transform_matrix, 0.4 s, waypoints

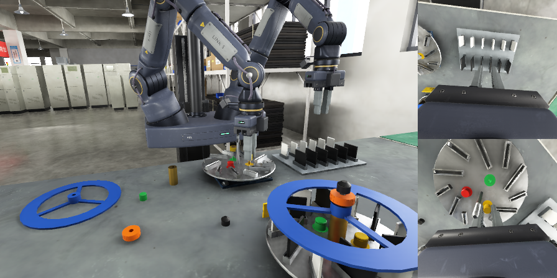R 408 54 65, 0 0 -100, -64 77 0, 16. L 379 316 172, 0 0 -100, 0 100 0, 19. Base. Camera 975 -228 296, -92 26 -28, 28 96 -3
right matrix: -0.771 -0.637 -0.001 0.408 -0.637 0.771 0.000 0.054 0.001 0.001 -1.000 0.065; gripper: 0.016
left matrix: -1.000 -0.002 -0.002 0.379 -0.002 1.000 0.001 0.316 0.002 0.001 -1.000 0.172; gripper: 0.019
base: 0.000 0.000 0.000

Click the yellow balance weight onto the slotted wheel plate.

right matrix: -0.736 -0.676 -0.002 0.409 -0.676 0.736 -0.001 0.054 0.002 0.001 -1.000 0.058; gripper: 0.000
left matrix: -1.000 0.000 -0.001 0.379 0.000 1.000 -0.001 0.315 0.001 -0.001 -1.000 0.172
